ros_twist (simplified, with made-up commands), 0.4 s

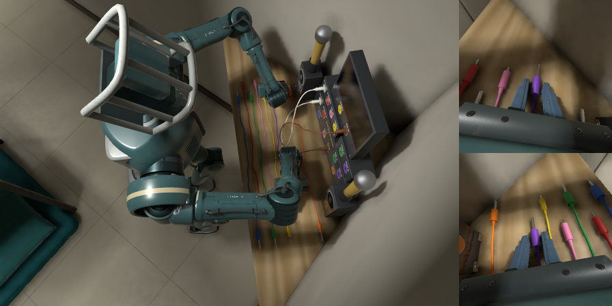R 437 -215 815, 1 -77 -64, -100 -2 1, 23. L 428 333 815, -1 77 -64, 100 1 0, 24. Base. Camera 247 -410 1981, -1 35 -94, 99 -10 -5

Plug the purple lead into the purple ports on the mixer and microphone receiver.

right_twist: {linear: {x: 0.000, y: 0.000, z: -0.002}, angular: {x: 0.00, y: 0.00, z: 0.00}}
right_gripper: {position: 0.000}
left_twist: {linear: {x: 0.000, y: 0.000, z: 0.000}, angular: {x: 0.00, y: 0.00, z: 0.00}}
left_gripper: {position: 0.000}
cmd_vel: {linear: {x: 0.000, y: 0.000}, angular: {z: 0.000}}
